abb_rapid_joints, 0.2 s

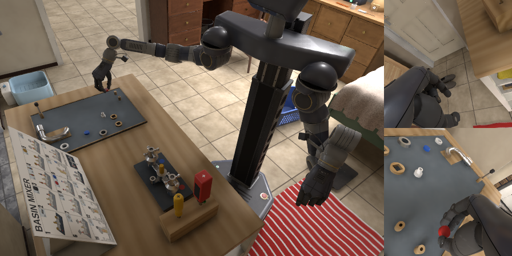R joints 97 70 -62 53 87 -76 -53, 339 -690 896, 0 0 -100, 100 1 0, 14, tips 15 32 124, 24 61 125, 6 61 125, -10 41 57, -22 41 52. L joints 80 32 -38 130 47 -113 -5, 345 349 956, 0 0 -100, -100 0 0, 18, tips 15 -24 125, 15 -69 125, 6 -44 74, -10 -40 66, -22 -39 59. Torso joints 539. Base. Camera 937 320 1693, -58 -43 -70, -62 78 4
T_ROB_R: MoveAbsJ [97.3,70.4,-62.4,53.4,86.6,-75.7,-53.3], vmax, fine, tool0;
T_ROB_R: g_MoveTo 14.2;
T_ROB_R: Set_thumb [14.9,32.0,124.4];
T_ROB_R: Set_index [24.2,61.2,125.5];
T_ROB_R: Set_middle [5.6,61.1,125.1];
T_ROB_R: Set_ring [-10.2,41.5,56.7];
T_ROB_R: Set_little [-21.5,40.6,51.8];
T_ROB_L: MoveAbsJ [80.1,31.8,-38.3,130.4,47.0,-113.0,-5.1], vmax, fine, tool0;
T_ROB_L: g_MoveTo 17.6;
T_ROB_L: Set_thumb [15.2,-23.9,124.6];
T_ROB_L: Set_index [15.3,-69.3,125.4];
T_ROB_L: Set_middle [6.2,-43.7,74.3];
T_ROB_L: Set_ring [-10.0,-40.0,66.0];
T_ROB_L: Set_little [-21.6,-38.9,59.5];
Set_torso [538.5];
Set_base [0.0,0.0,0.0];

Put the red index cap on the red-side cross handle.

T_ROB_R: MoveAbsJ [100.2,68.9,-64.8,66.0,85.0,-75.5,-44.1], vmax, fine, tool0;
T_ROB_R: g_MoveTo 0.2;
T_ROB_R: Set_thumb [15.9,45.5,120.8];
T_ROB_R: Set_index [22.9,54.3,123.4];
T_ROB_R: Set_middle [5.5,55.1,122.8];
T_ROB_R: Set_ring [-10.2,43.5,55.7];
T_ROB_R: Set_little [-21.5,41.6,50.8];
T_ROB_L: MoveAbsJ [80.1,31.8,-38.4,130.3,46.9,-112.9,-5.2], vmax, fine, tool0;
T_ROB_L: g_MoveTo 17.5;
T_ROB_L: Set_thumb [15.1,-24.0,124.7];
T_ROB_L: Set_index [15.2,-68.5,125.0];
T_ROB_L: Set_middle [6.1,-43.0,73.9];
T_ROB_L: Set_ring [-10.0,-40.0,65.9];
T_ROB_L: Set_little [-21.4,-38.8,59.5];
Set_base [-0.1,0.0,0.0];
